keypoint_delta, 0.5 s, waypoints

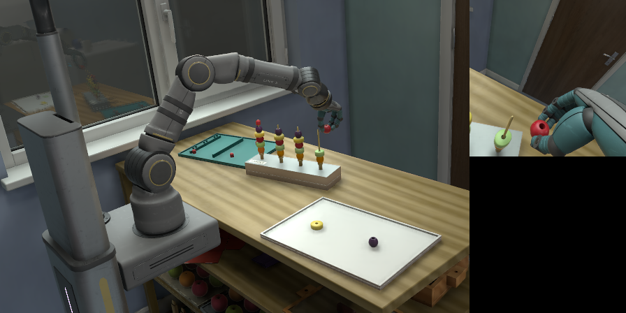R 213 546 1527, -15 95 27, 88 0 48, 18, tips 12 22 105, 20 53 105, 5 53 105. Base. Camera 746, -5 37 93, 99 12 0

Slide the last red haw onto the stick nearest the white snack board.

R482493541506499500478500491t502513497i499491497m500497499 B500500500
